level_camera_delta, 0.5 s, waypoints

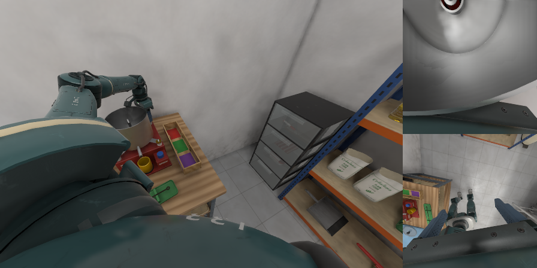R 365 35 58, 0 100 0, 77 0 -63, 110. L -308 459 630, 0 100 -1, -76 0 65, 38. Base. Head 39 43. Camera 1422, 0 68 73, 100 0 0

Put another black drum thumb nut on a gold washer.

R500500500 L558415470498519503506 B500500500 E500500
